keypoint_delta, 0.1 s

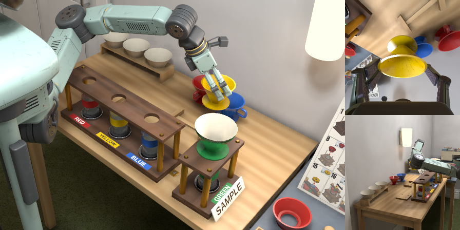R 179 692 1023, 52 85 10, -19 0 98, 101. Base. Camera 906, 4 62 78, 100 -6 0

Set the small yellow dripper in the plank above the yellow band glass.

R471491508483501482523501476 B500500500
